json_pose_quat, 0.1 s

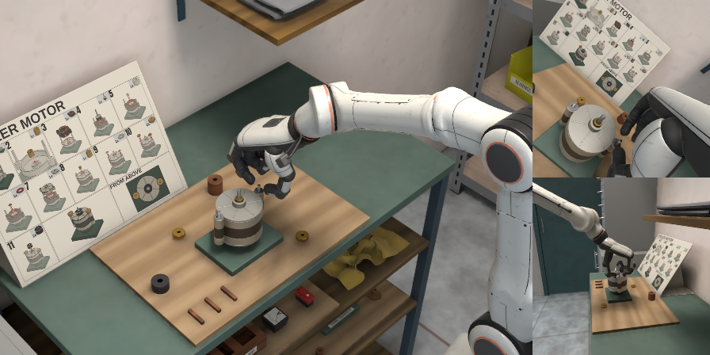R 640 -69 130, 2 -1 -100, 100 0 2, 11, tips 24 43 155, 25 90 157, 9 61 105, -14 57 93, -30 56 84. Camera -165 944 1325, 46 -59 -67, -78 -63 2
{"arm": {"position": [0.640, -0.069, 0.130], "rotation": [0.008, 0.707, 0.708, 0.005], "gripper": 0.011, "thumb": [0.024, 0.043, 0.155], "index": [0.025, 0.090, 0.157], "middle": [0.009, 0.061, 0.105], "ring": [-0.014, 0.057, 0.093], "little": [-0.030, 0.056, 0.084]}}

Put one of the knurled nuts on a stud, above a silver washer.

{"arm": {"position": [0.640, -0.069, 0.150], "gripper": 0.013, "thumb": [0.024, 0.042, 0.155], "index": [0.024, 0.091, 0.157], "middle": [0.009, 0.062, 0.106], "ring": [-0.014, 0.058, 0.093]}}
